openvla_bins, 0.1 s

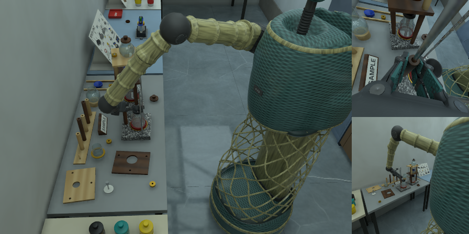R -279 -56 1587, 14 1 99, 98 16 -14, 19. Base. Camera 1972, 2 -72 -69

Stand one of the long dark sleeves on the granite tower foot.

129 130 129 128 128 128 19 128 128 128
